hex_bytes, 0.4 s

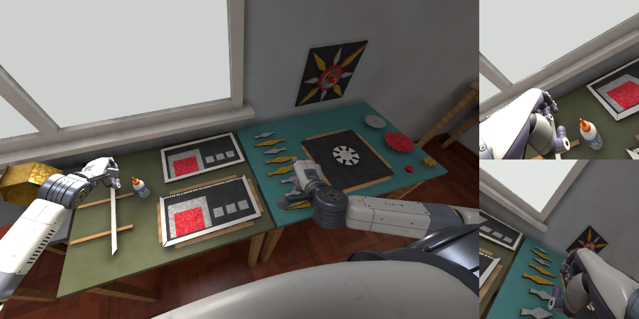R 183 554 369, -2 91 42, -5 -42 91, 15, tips 17 26 106, 17 68 108, 7 43 74, -10 41 66, -21 39 59. L -427 578 384, 8 96 26, 37 22 -91, 15, tips 17 -26 106, 17 -68 107, 7 -43 74, -9 -40 66, -21 -39 59. Base. Camera 726, 0 78 62, 100 0 0

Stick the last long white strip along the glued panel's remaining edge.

800800800800800800D808008008008008008008008008008008008008008008006DC79C9138A68642D5D7B800800800800800800800800800800800800800800800800800800
